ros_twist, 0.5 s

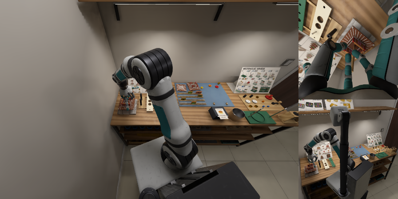R 583 130 1094, 7 -14 -99, 62 78 -6, 20, tips 0 -18 147, 113 -37 129, 11 15 147, -10 14 147, -113 -37 129. Base. Camera 12 162 1761, 58 -22 -78, -35 -94 0

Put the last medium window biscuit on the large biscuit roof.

twist: {linear: {x: -0.023, y: -0.280, z: -0.035}, angular: {x: 0.01, y: 0.01, z: -0.64}}
gripper: {position: 0.021}
thumb: {thumb_x: 0.000, thumb_y: 0.000, thumb_z: 0.000}
index: {index_x: 0.000, index_y: 0.000, index_z: 0.000}
middle: {middle_x: 0.000, middle_y: 0.000, middle_z: 0.000}
ring: {ring_x: 0.000, ring_y: 0.000, ring_z: 0.000}
little: {little_x: 0.002, little_y: -0.001, little_z: 0.002}
cmd_vel: {linear: {x: 0.000, y: 0.000}, angular: {z: 0.000}}
